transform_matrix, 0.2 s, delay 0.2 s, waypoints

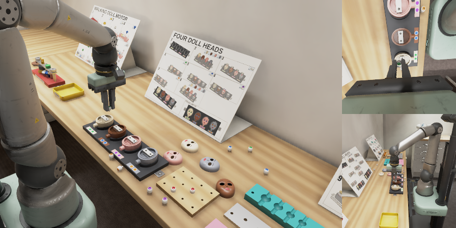R 313 122 93, 0 0 -100, -100 0 0, 12. Base. Camera -98 -594 558, 60 61 -52, 73 -68 5
matrix: 0.002 -1.000 0.004 0.313 -1.000 -0.002 -0.004 0.122 0.004 -0.004 -1.000 0.093; gripper: 0.012
base: 0.000 0.000 0.000

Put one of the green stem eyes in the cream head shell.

matrix: -0.007 -1.000 -0.009 0.303 -1.000 0.007 0.000 0.148 0.000 0.009 -1.000 0.077; gripper: 0.000
